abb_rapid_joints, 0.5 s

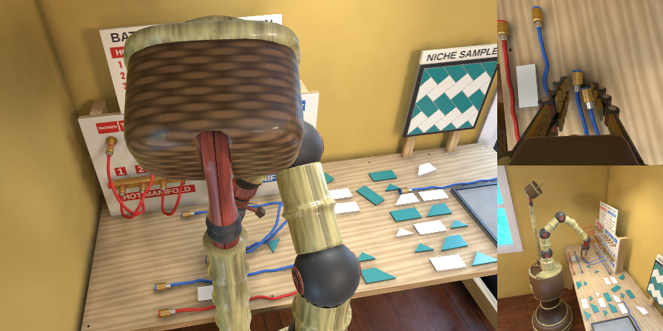R joints 4 1 37 103 35 45 -101, 508 78 71, 3 40 -92, 95 -30 -10, 38. Torso joints 176. Base. Camera -318 268 1057, 73 -27 -62, -37 -93 -3
MoveAbsJ [4.1,1.1,36.7,103.1,34.7,44.6,-101.4], vmax, fine, tool0;
g_MoveTo 37.9;
Set_torso [176.3];
Set_base [0.0,0.0,0.0];

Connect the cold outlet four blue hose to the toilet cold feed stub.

MoveAbsJ [2.2,2.4,38.4,103.1,36.2,41.5,-101.1], vmax, fine, tool0;
